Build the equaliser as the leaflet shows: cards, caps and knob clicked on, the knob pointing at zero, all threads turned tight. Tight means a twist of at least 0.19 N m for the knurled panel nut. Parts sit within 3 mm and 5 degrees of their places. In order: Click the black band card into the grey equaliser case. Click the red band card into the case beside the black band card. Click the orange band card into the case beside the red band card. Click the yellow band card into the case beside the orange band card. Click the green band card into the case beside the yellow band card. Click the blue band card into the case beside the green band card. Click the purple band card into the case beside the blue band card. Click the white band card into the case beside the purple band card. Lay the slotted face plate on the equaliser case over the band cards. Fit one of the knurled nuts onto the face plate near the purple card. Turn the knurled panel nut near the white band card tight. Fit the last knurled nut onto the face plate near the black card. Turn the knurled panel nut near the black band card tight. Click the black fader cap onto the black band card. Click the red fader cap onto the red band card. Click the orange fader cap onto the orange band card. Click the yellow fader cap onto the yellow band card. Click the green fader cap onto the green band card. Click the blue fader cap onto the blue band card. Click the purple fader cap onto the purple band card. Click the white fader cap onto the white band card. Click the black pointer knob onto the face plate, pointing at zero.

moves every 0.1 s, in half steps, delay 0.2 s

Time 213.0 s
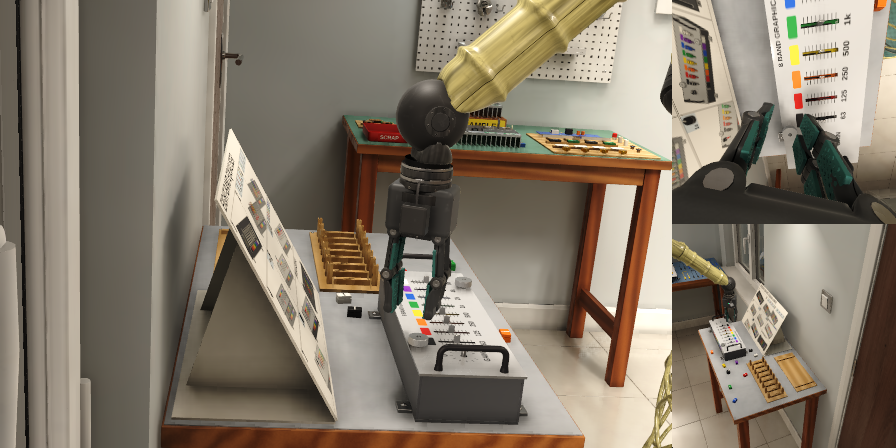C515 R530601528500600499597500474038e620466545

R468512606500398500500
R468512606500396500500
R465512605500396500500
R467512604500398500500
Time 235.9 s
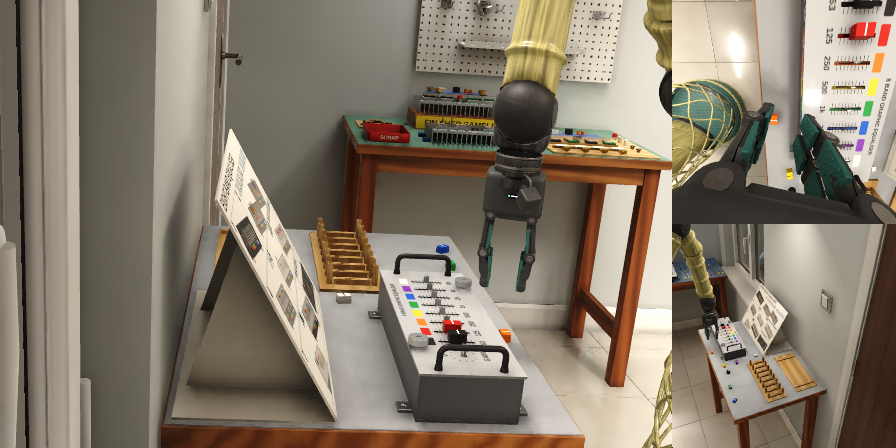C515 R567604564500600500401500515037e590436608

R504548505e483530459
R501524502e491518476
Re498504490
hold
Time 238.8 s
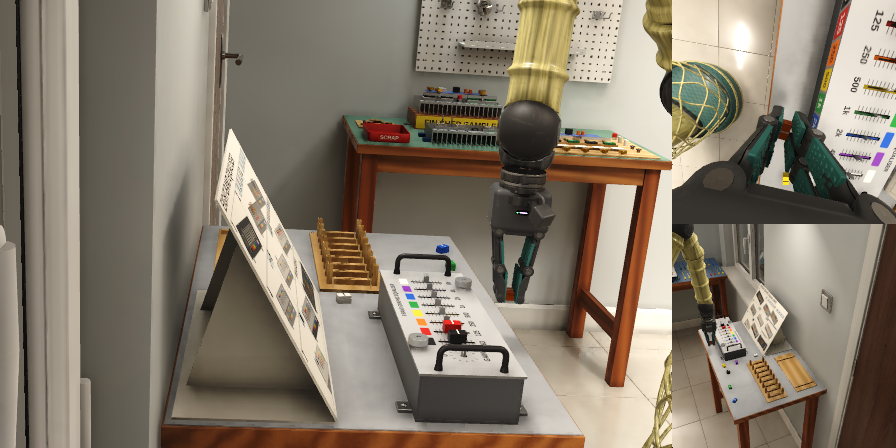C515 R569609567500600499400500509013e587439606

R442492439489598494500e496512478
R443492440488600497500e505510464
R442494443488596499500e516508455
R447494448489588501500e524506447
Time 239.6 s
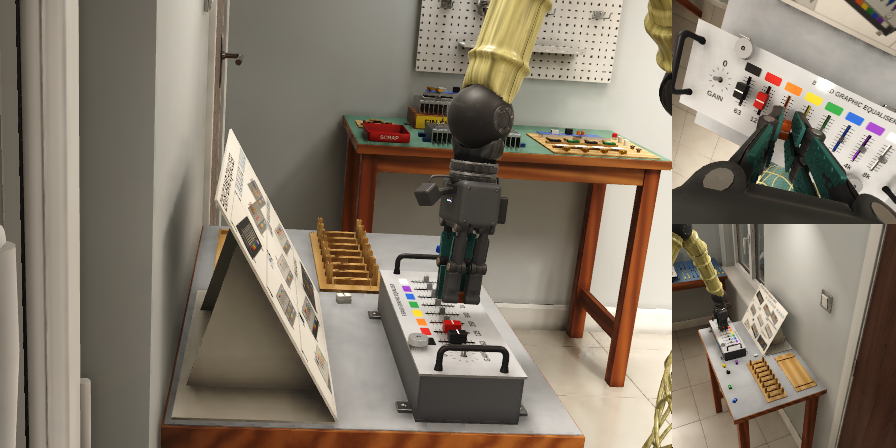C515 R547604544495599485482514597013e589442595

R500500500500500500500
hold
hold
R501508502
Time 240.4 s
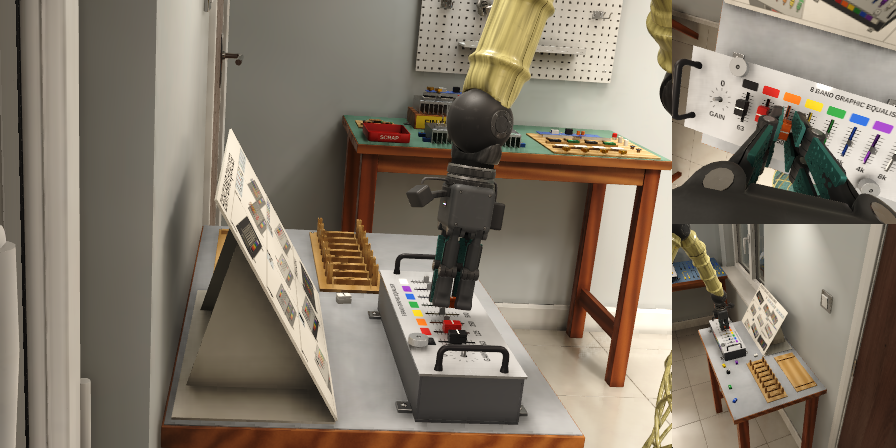C515 R545606542492598484492515598013e590443592

R502506499
R502502495
R501502493
R501502493
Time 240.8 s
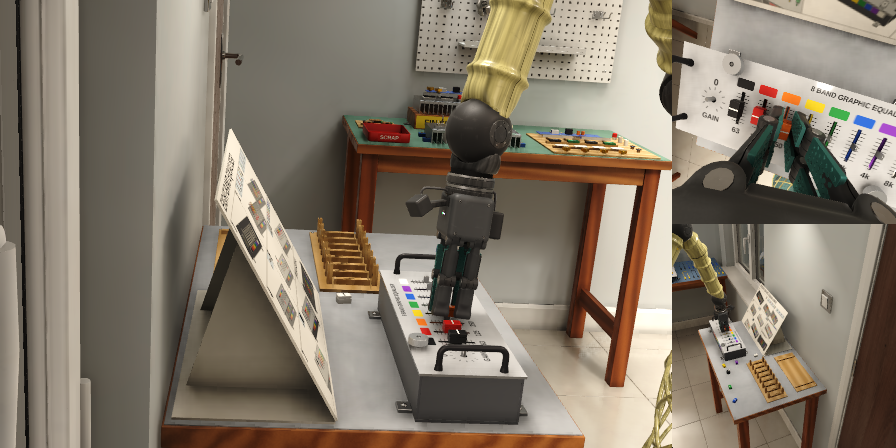C515 R545609542492598484492515598013e588445591

R500502491
R495504494504500498500
R490504498509500496500
R492508497518500491500
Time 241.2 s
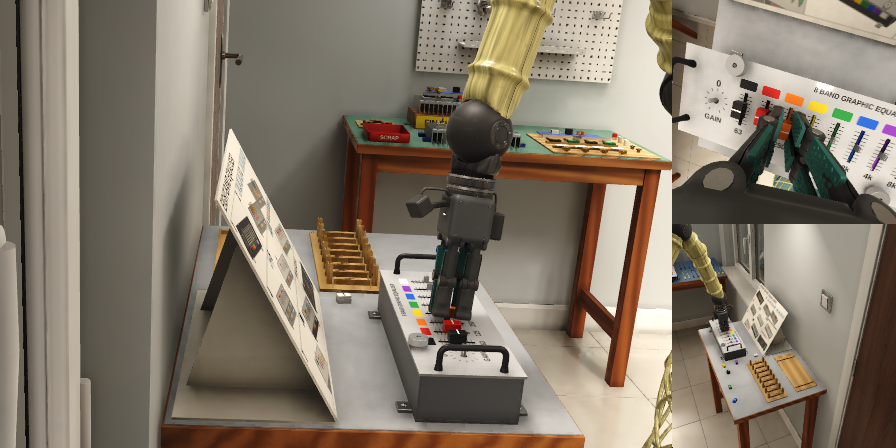C515 R545609541492598484492515599013e589445590

R499512498526500490500
R504508498519500493500
hold
hold
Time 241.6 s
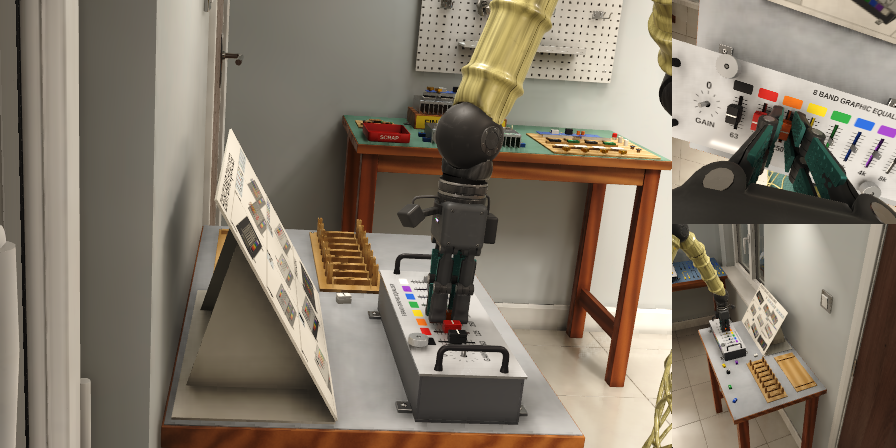C515 R544610541499600497493503600013e593448580

hold
hold
R502508499
R502516499
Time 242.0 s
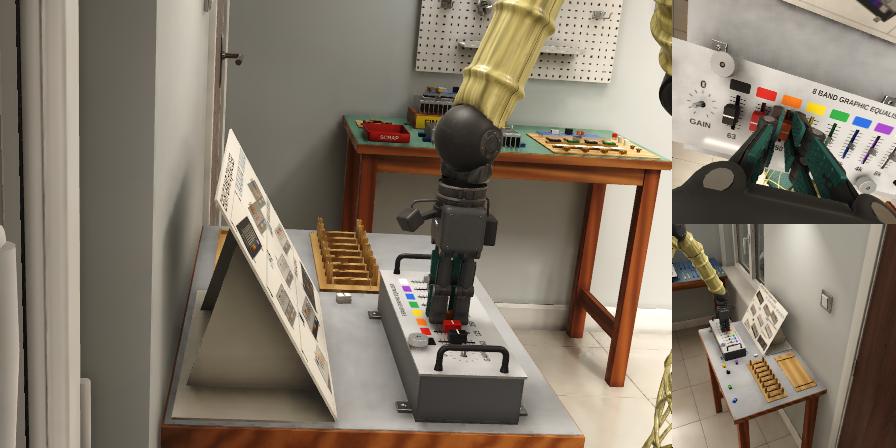C515 R544610541499600500492500600013e594449578

R502524499
R502530499
hold
R502530499
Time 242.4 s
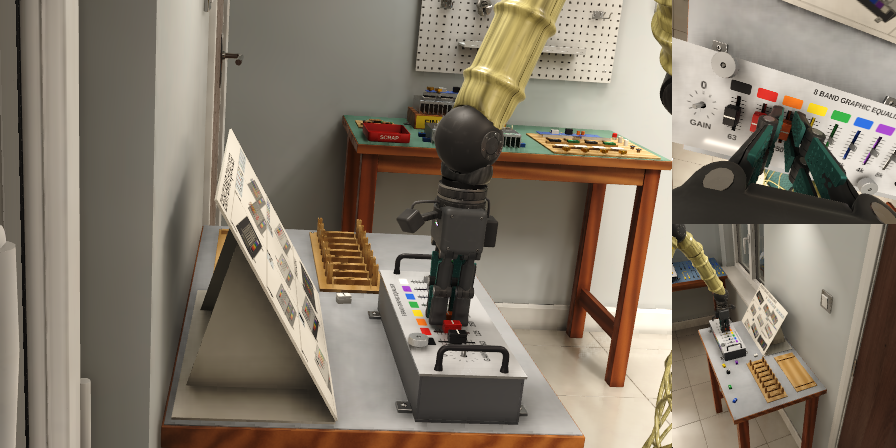C515 R544610541499600500492500600013e594450577

hold
hold
R502520499
R502510499
R502500499
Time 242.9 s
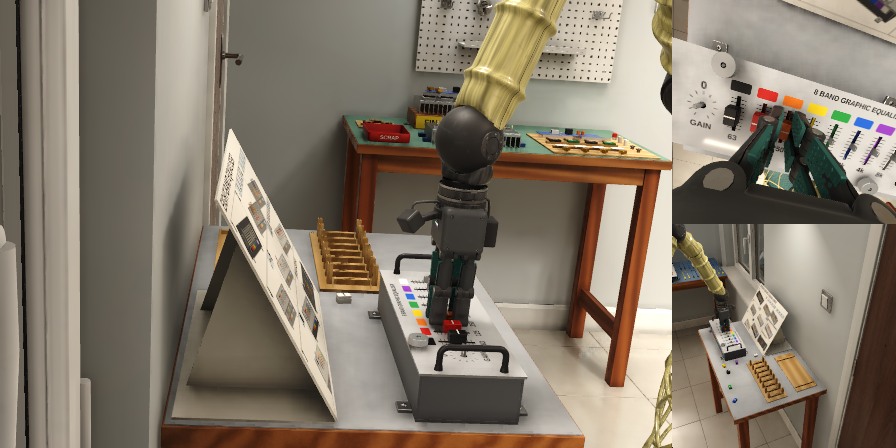C515 R544610541499600500492500600013e594450577

R502494499
hold
R504494498
hold
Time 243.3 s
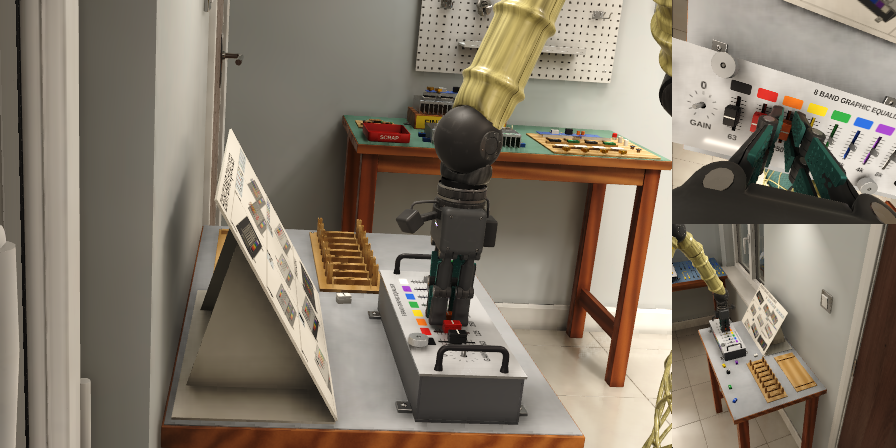C515 R544610541499600500492500600013e594449578

hold
R504494498499500498510
R502494499499500498507
R502494499
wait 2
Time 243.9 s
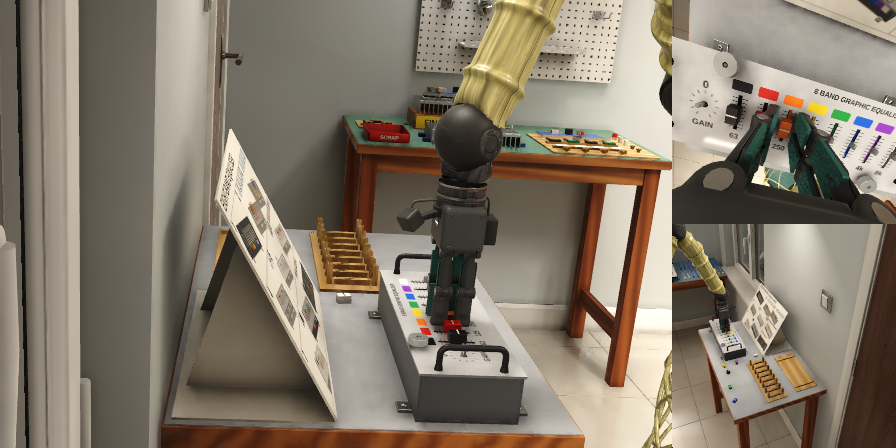C515 R544610540500600500492500600021e594449578

hold
hold
R503476505500504500500
R504456514500508500517
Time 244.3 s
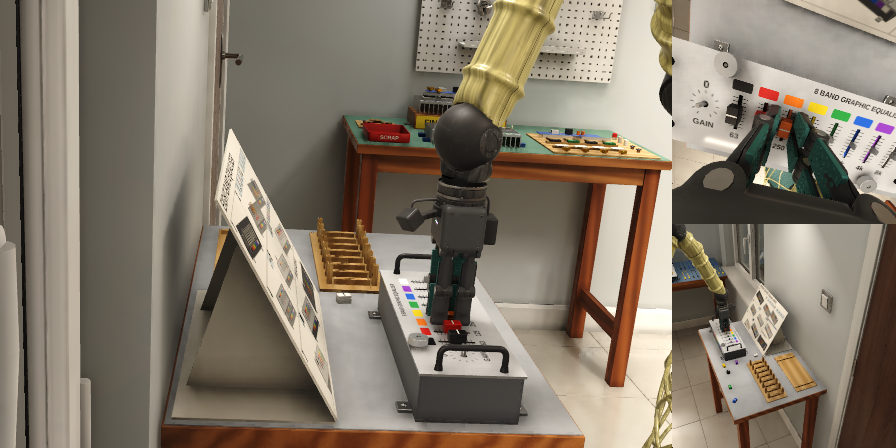C515 R544610540500600500492500600020e594449578

R512450539500522500500
R515456566500540500500
R520472590500558500500
R524488608502568499500
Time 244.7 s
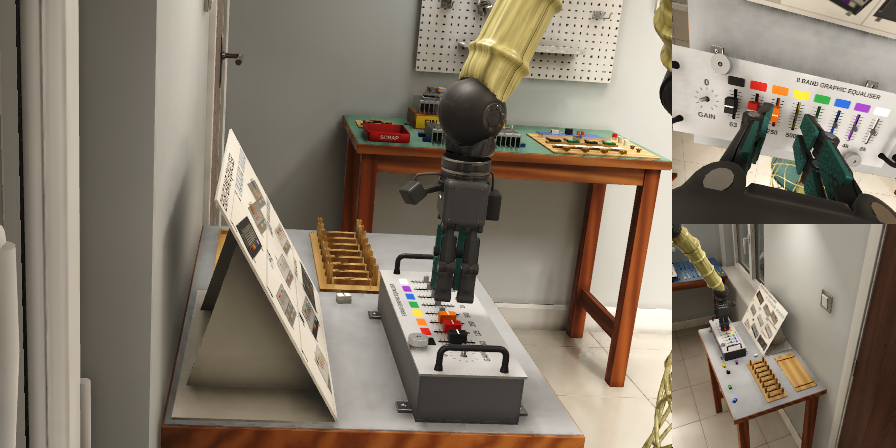C515 R546601546500600499505501600038e599443582

R528494615502572499500
R528494615502574499500
R529494617502574499500
R528494615502572499500
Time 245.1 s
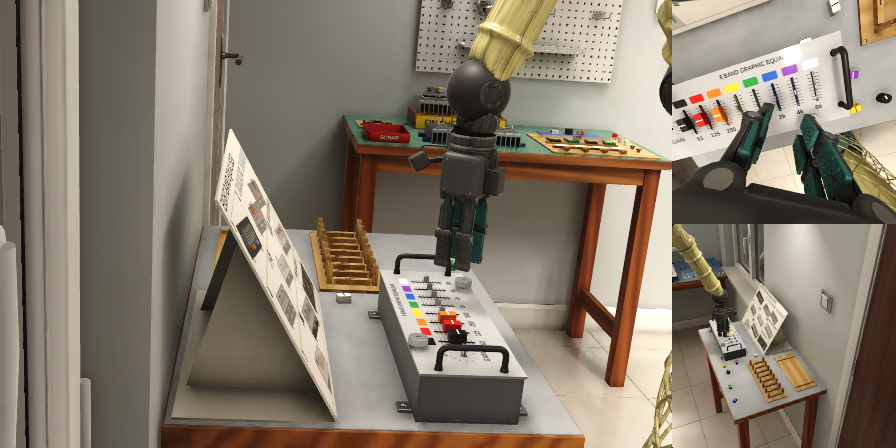C515 R551598570500600499554501584037e605436589

R527494613502572499500
R525496610502568499500
R521512587502554499500
R514534562502540499500
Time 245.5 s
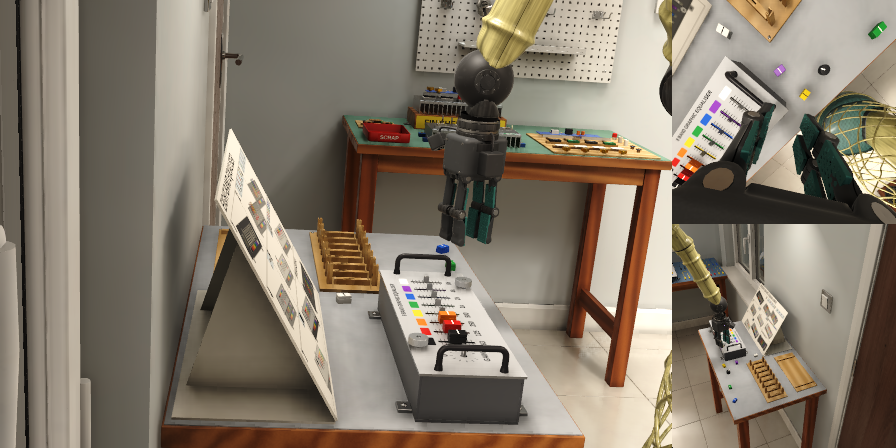C515 R557597595500600499590500543037e607430596

R506562532503522501500
R501582513
R501572502500502500500
R502550499500500500500
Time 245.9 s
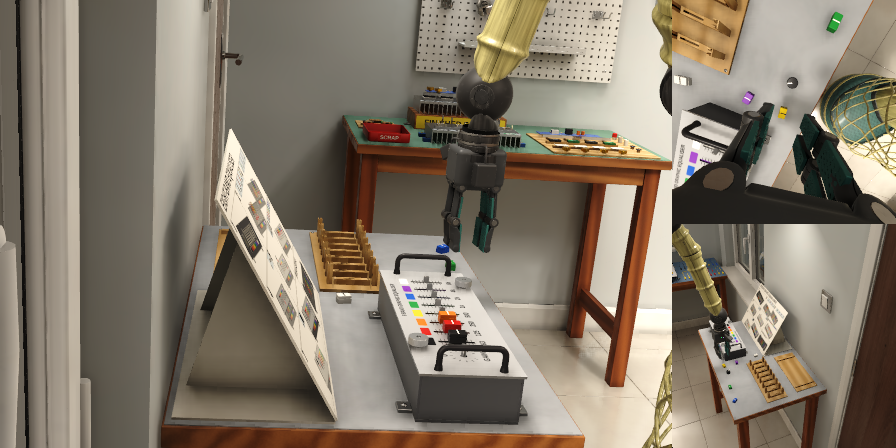C515 R559606607500600500598500519037e598433603

R502524499
hold
hold
hold
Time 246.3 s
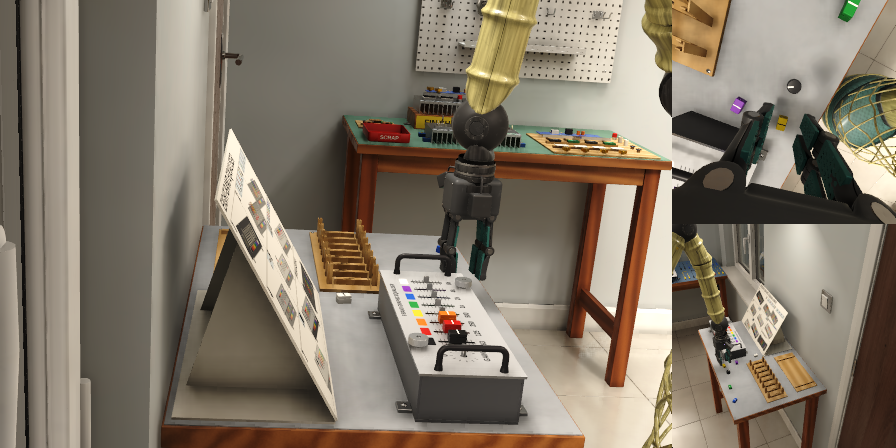C515 R559616607500600500598500519038e585441605

hold
hold
hold
hold
R499514503500496500484
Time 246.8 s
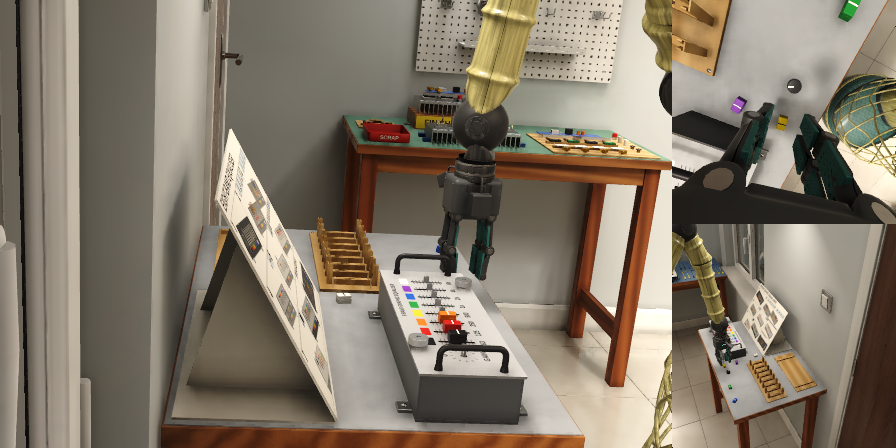C515 R559616607500600500598500519037e585441605

R498530505500494500500
R498538505500496500500
R498538501
R501532497
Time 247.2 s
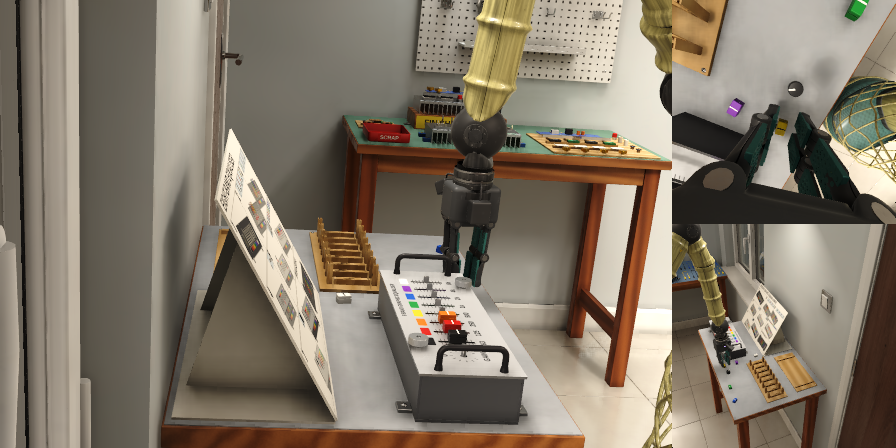C515 R559620608500600500598500522021e581443607

R502524499
R501512502
hold
R502498499
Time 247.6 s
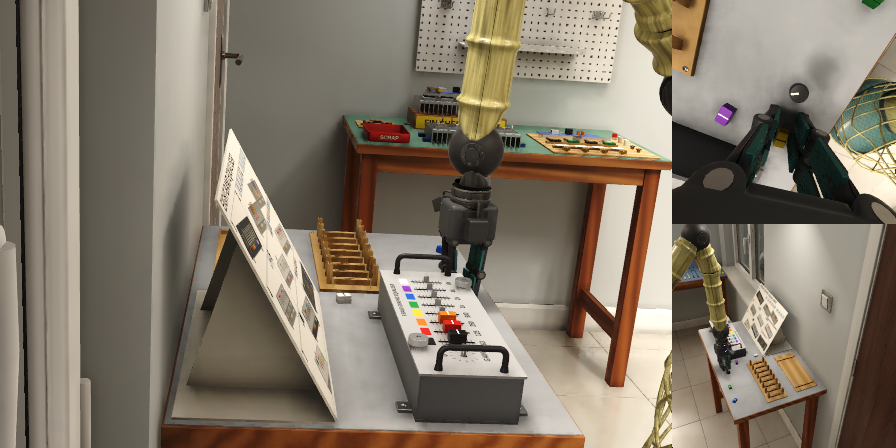C515 R559627608500600500598500522021e573449609

R502500499500500500479
hold
hold
hold
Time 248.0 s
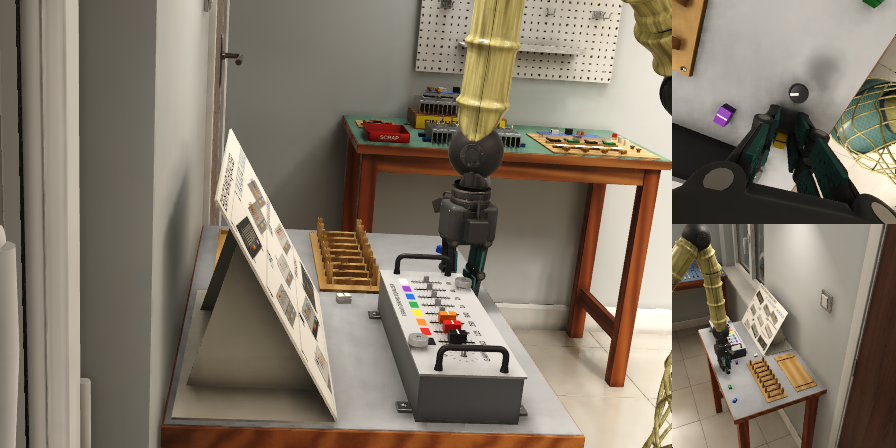C515 R559627608500600500598500522015e572450609

hold
hold
R502474499
R502446499
R502416499
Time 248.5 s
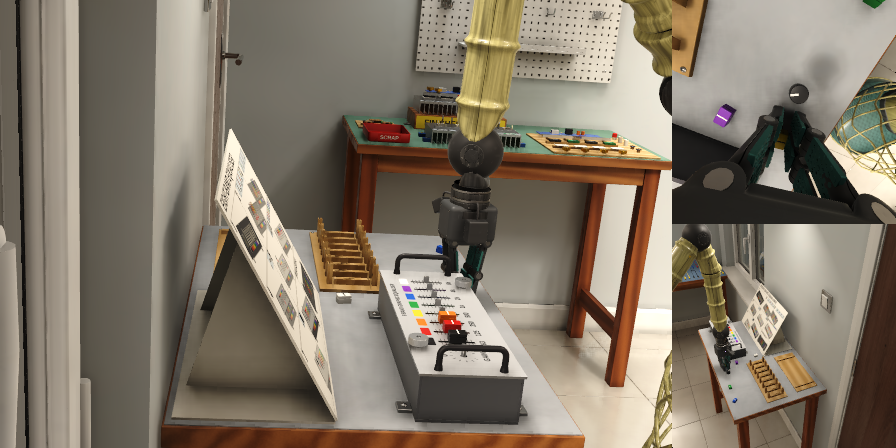C515 R559626608500600500598500522013e572450609

R501396497500498500500
R495392485501488502500
R490404465502474504500e617448463
R481436436503454505500e579474470
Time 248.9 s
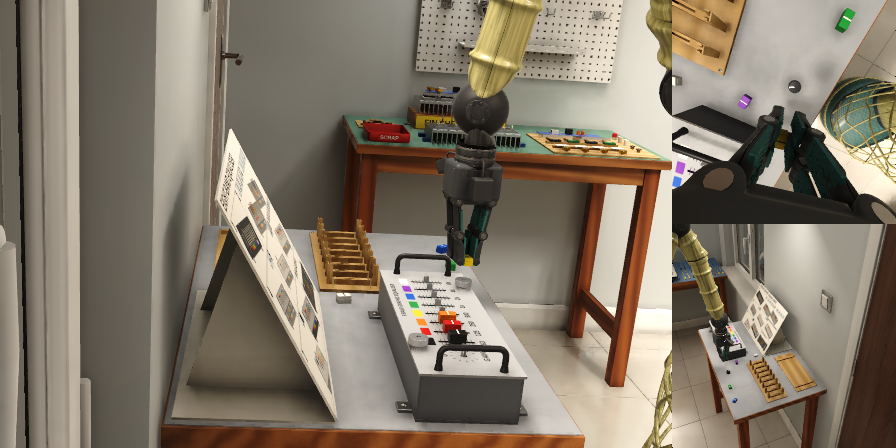C515 R558607607499600499597501524013e591436606

R469470411502436508500e535494475
R462500392500426509500
R462518387497420508500
R463524385494418510500
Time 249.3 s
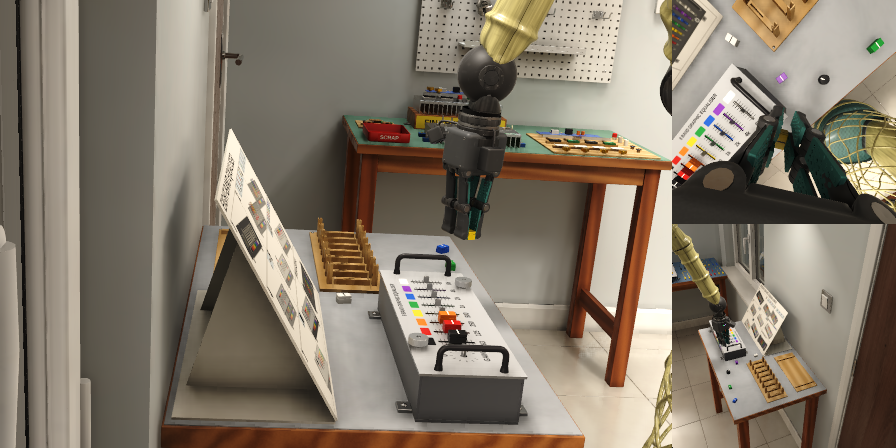C515 R553595591494600500581505559013e609429598

R463524383492418511500
R465524388491420509500
R468520395490426507500
R475516419491442504500
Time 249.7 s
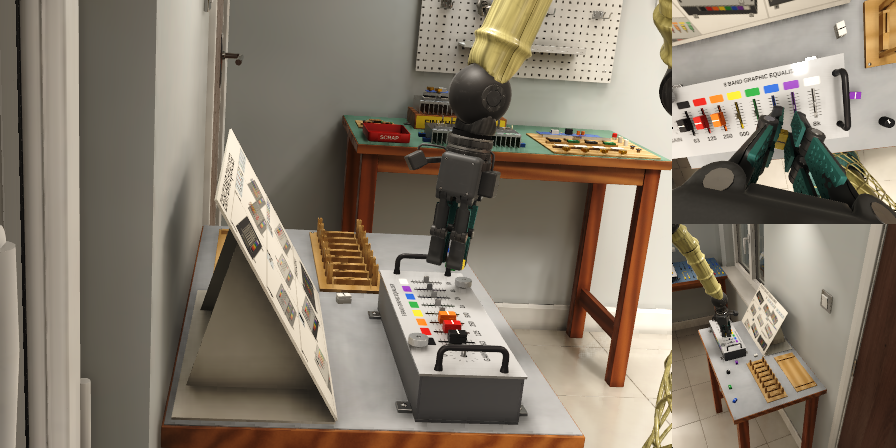C515 R546600566491599492531510594013e600435596

R483510446493460503500
R494506472495480503500
R498502492498494501500
hold
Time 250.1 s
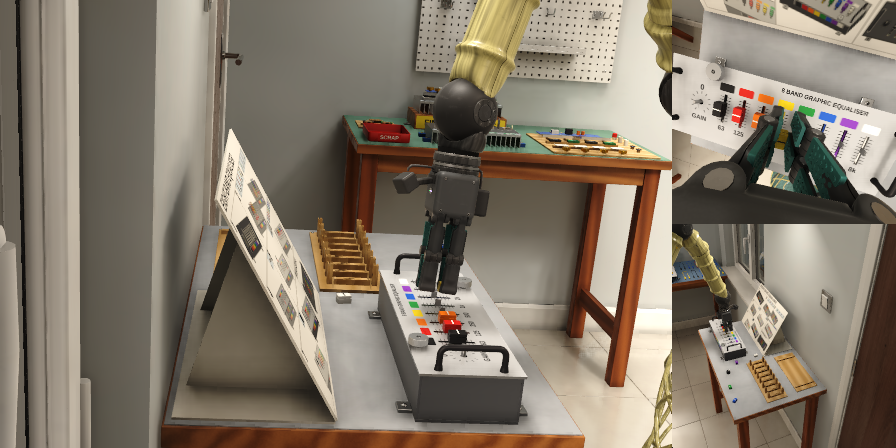C515 R541603551492598484493515599013e589441599

hold
hold
R502508499
R502516499
R500518500
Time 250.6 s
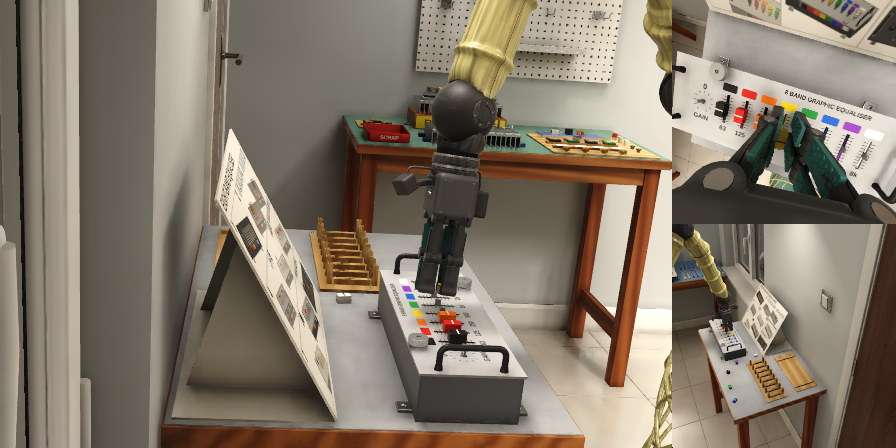C515 R541604550492598484492516598013e587441599

R501516502
R503512501
R501508497
R500504496
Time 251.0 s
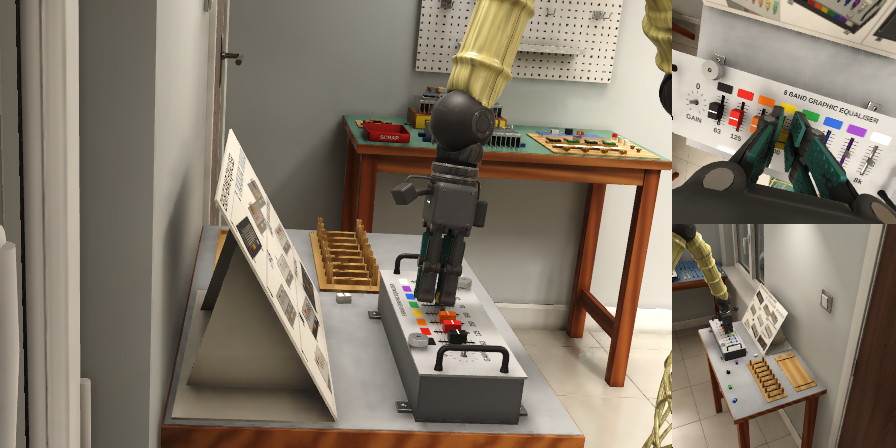C515 R541607550493598484492516598013e585444598

R501502493
R501502493
R500502491
R495502494504500498500
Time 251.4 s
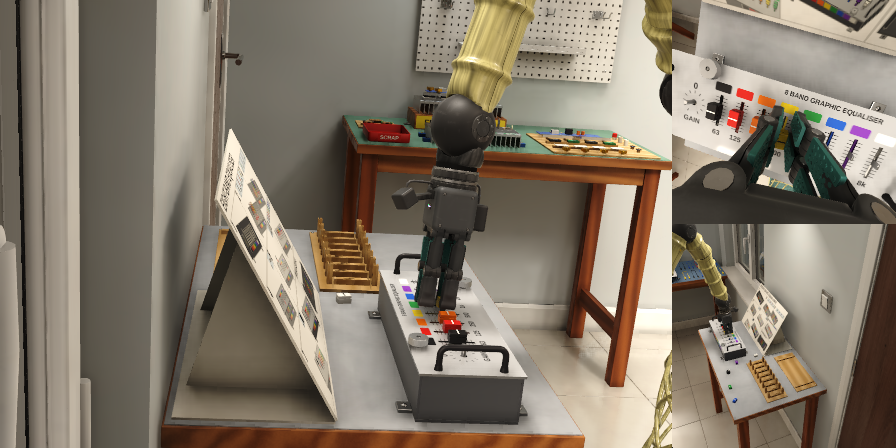C515 R541608550493598484492515598013e585445597

R489504496509500496500
R493510499518500491500
R500514500526500490500
R504508498519500493500
